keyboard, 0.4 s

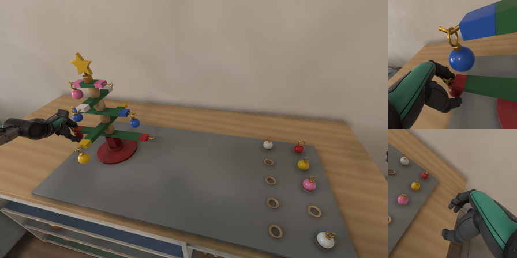R 459 338 260, -1 100 0, 25 0 97, 48, tips 15 15 124, 24 78 126, 6 78 125, -10 40 66, -22 39 59. L -492 458 561, 19 94 29, 40 20 -90, 30, tips 15 -22 125, 24 -67 126, 6 -67 126, -10 -42 58, -22 -41 53. Base. Head 14 30. Camera 523, -2 62 78, 100 4 0

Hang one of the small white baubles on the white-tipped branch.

L> a22 r16 s24 k1 e2 z18 thumb 0 9 0 index 0 -12 0 middle 0 -12 0 ring 0 0 4 little 0 2 3
